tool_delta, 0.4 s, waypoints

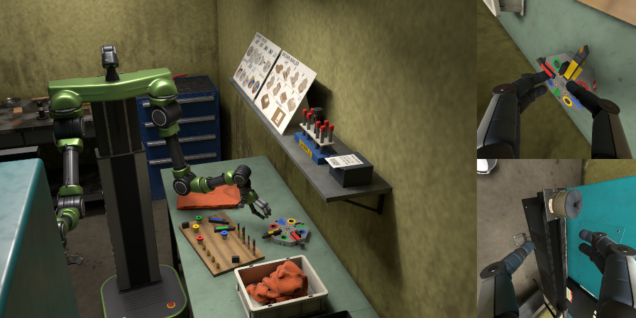R -636 1157 1208, 17 74 -65, 20 -67 -71, 70, tips 0 -44 146, 12 43 147, -12 43 147. L 108 1254 1844, 63 70 -33, -47 68 56, 29, tips 0 24 146, 12 -22 147, -12 -22 147. Base. Camera 1386, -1 46 89, 100 1 0

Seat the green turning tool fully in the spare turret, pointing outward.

R501500500500500500501t500499500i500501500m500501500 L543547444495504391501t500500500i500501500m500500500 B500500500
